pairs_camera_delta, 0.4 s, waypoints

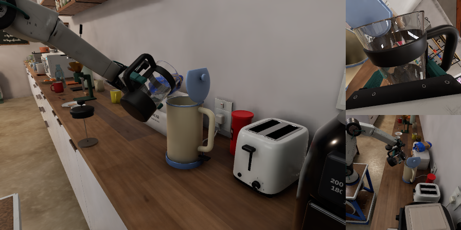R -66 -64 647, 60 34 -72, -40 -65 -64, 95. Camera 436, -2 -94 -34

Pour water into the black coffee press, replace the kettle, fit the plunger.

position x=-14 y=+24 z=-8 rotation rx=+9.3 ry=+2.7 rz=-8.6 grip=-11
